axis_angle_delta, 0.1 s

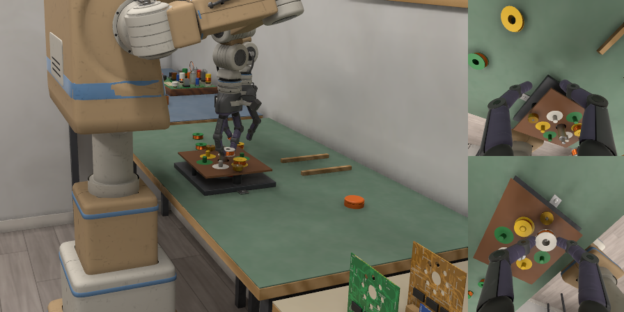R 285 -63 100, 0 0 -100, -83 -56 1, 29, tips 0 -23 145, 0 23 146. L 407 139 77, -4 -7 -100, 63 -78 3, 46, tips 0 32 146, 0 -31 146. Base. Camera -310 -1436 543, 39 87 -30, 92 -40 3

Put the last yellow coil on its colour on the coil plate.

right position: -1.0 2.0 0.0; rotation: 0.24 0.02 0.97 1.0; gripper: 1.5; thumb: 0.0 1.4 -0.5; index: 0.0 -1.8 -0.7
left position: 1.8 4.0 -1.0; rotation: 0.11 -0.15 -0.98 9.2; gripper: 4.7; thumb: 0.0 0.1 0.0; index: 0.0 0.0 0.0
base: 0.0 0.0 0.0
